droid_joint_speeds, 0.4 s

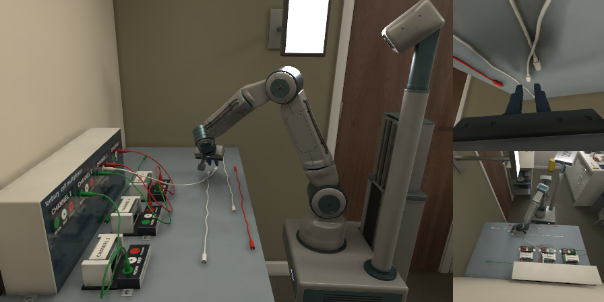R joints 6 19 -17 113 -53 50 -67, 453 -308 55, -10 -70 -71, 99 -14 0, 20. Torso joints 369. Base. Camera 344 945 530, 4 -95 -32, -100 -5 2

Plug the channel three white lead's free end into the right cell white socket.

[0.10, 0.16, -0.06, 0.00, -0.08, -0.20, 0.06, 0.82, 0.000, 0.000, 0.000, 0.000]
